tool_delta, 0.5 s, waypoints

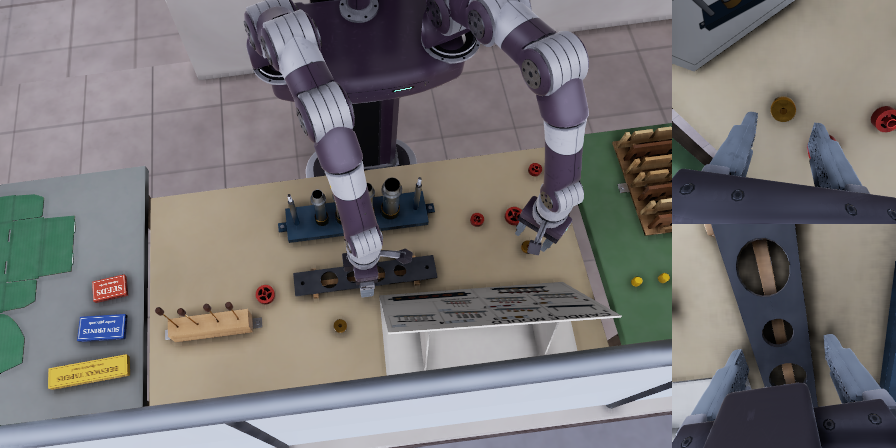R -7 1337 460, 0 100 1, -12 -1 99, 82. L 380 1303 531, 0 100 1, -79 0 61, 54. Base. Camera 2162, -5 91 40, 100 5 0

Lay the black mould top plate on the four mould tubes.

R500501506501499500460 L500500500 B500500500
